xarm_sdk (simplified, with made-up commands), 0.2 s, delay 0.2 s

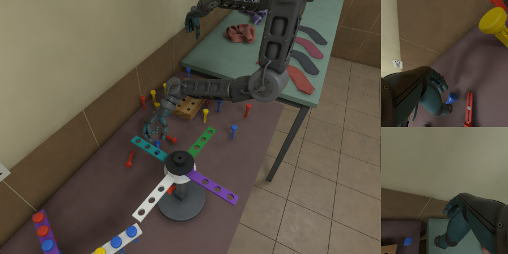R 282 -210 249, 0 0 -100, 57 -82 0, 60, tips 15 9 124, 21 84 125, 4 84 125, -12 85 122. L 401 293 41, -13 48 -87, -97 -25 0, 36, tips 15 -22 124, 24 -72 125, 7 -72 125, -10 -40 66. Base. Camera 240 915 797, 3 -67 -74, -100 -6 2
right.set_servo_cartesian([282.0, -209.7, 248.5, -179.8, -0.1, 34.8])
right.set_gripper_position(528)
right.move_thumb(14.9, 9.5, 124.2)
right.move_index(21.0, 83.9, 125.5)
right.move_middle(4.0, 84.3, 125.2)
right.move_ring(-12.5, 85.0, 121.8)
left.set_servo_cartesian([401.0, 293.3, 40.8, -180.0, 29.8, -75.4])
left.set_gripper_position(316)
left.move_thumb(14.9, -21.6, 124.2)
left.move_index(23.8, -72.4, 125.3)
left.move_middle(6.6, -72.1, 125.1)
left.move_ring(-9.8, -40.2, 66.5)
base.move(0.0, 0.0, 0.0)

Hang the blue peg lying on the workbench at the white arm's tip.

right.set_servo_cartesian([281.9, -209.6, 248.5, -179.8, -0.1, 34.8])
right.move_thumb(15.5, 9.1, 124.3)
right.move_index(21.0, 83.8, 125.4)
right.move_middle(4.0, 84.8, 124.9)
right.move_ring(-12.5, 84.8, 121.8)
left.set_servo_cartesian([401.0, 293.0, 32.2, -180.0, 29.9, -75.7])
left.set_gripper_position(321)
left.move_thumb(15.0, -21.5, 124.1)
left.move_index(23.9, -72.4, 125.3)
left.move_middle(6.6, -72.4, 125.8)
left.move_ring(-9.8, -40.9, 66.0)
